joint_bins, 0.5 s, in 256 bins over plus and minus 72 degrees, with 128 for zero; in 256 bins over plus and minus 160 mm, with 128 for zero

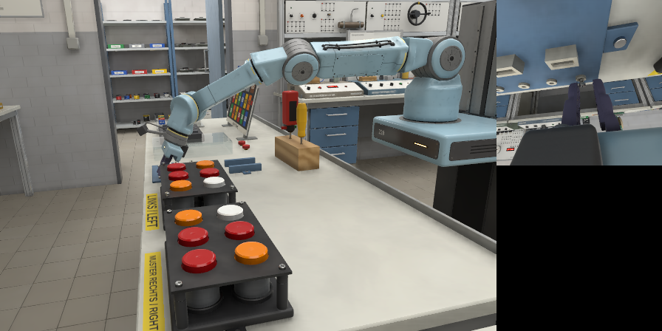R joints 1 85 -28 37 38 45 132, 850 -104 29, 47 3 -88, -10 100 -2, 18. Torso joints 585. Base. Camera 831 952 335, -21 -94 -28, -97 23 -3

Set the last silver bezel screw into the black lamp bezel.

128 128 128 128 128 128 128 21 128 128 128 128
